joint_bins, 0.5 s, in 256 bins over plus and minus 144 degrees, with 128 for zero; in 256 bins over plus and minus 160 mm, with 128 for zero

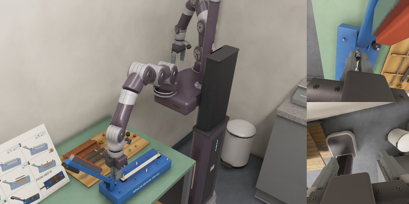R joints 21 3 20 129 0 28 -21, 303 -278 253, 0 0 -100, 0 -100 0, 94. L joints 104 71 -18 85 0 42 -18, -64 678 125, 0 0 -100, 100 -6 0, 14. Torso joints 786. Base. Camera -810 1409 1127, 52 -68 -51, -77 -63 5

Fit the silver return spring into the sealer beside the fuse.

128 128 128 128 128 128 128 255 128 130 129 127 128 126 128 30 128 128 128 128
